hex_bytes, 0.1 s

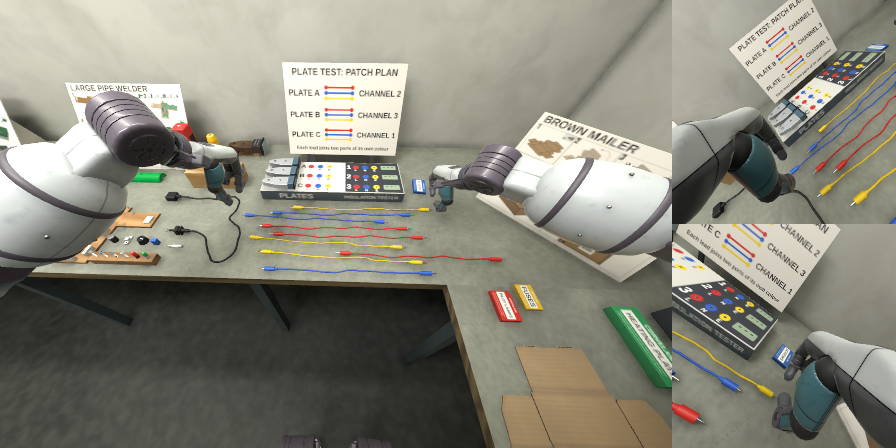R 318 512 513, 4 100 5, 1 -5 100, 12, tips 24 35 133, 26 80 135, 9 54 92. L -269 401 431, -2 100 -2, -23 -3 -97, 14, tips 21 -34 153, 23 -82 155, 9 -54 93. Base. Camera 1352, 0 78 63, 100 0 0

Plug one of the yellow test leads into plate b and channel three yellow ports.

7F18198427F6802827E8380080080080080080080080080082581A846800800800E0C800800800800800800800800800800800800
